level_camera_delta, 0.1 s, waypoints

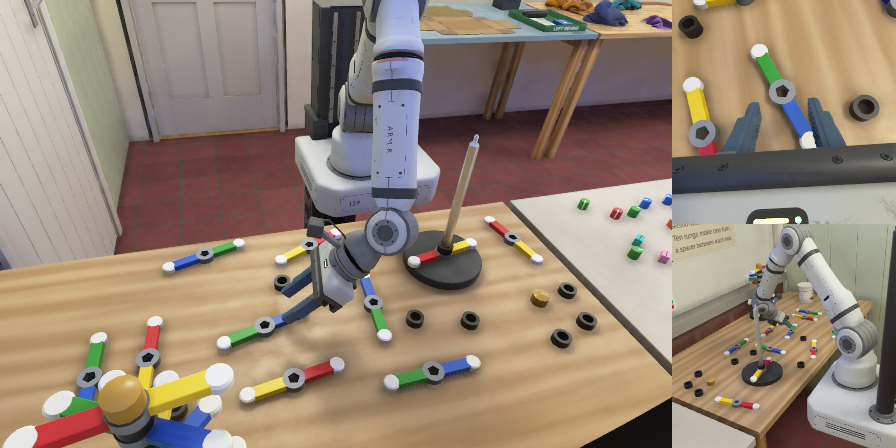R -49 572 485, -70 71 -7, -10 0 99, 47. Base. Camera 1522, 3 63 78, 100 -5 0

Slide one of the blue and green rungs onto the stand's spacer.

R472506494500500500500 B500500500
